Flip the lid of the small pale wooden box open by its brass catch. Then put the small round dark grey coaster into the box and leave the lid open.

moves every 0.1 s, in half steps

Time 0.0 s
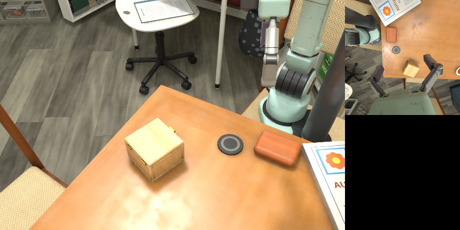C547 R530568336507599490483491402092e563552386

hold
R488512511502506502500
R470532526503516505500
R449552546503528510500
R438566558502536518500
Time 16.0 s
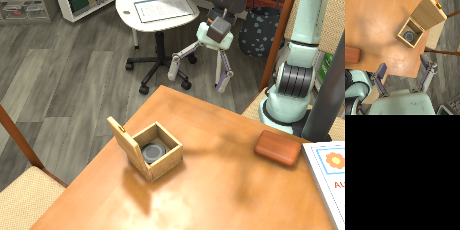C547 R506594355466590472406465500080e571556415

hold
hold
hold
hold
hold
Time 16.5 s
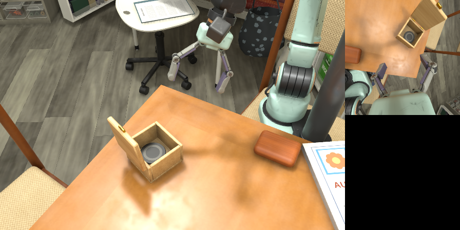C547 R506594355466590472406465500080e571556415

done
